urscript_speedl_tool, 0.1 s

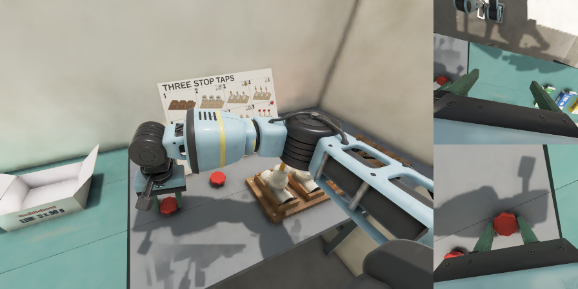R -132 421 270, 0 100 0, -98 0 -18, 49. L -320 250 12, 0 100 0, -93 0 -37, 110. Base. Camera 1245, 0 62 78, 100 0 0

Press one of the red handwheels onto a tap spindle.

speedl(in_tool([0.001, -0.060, -0.120, 0.01, 0.01, -0.08]), a=5) # right
rq_move(165) # right
speedl(in_tool([0.000, 0.000, 0.000, 0.00, 0.00, 0.00]), a=5) # left
rq_move(0) # left
set_base([0.000, 0.000, 0.00])
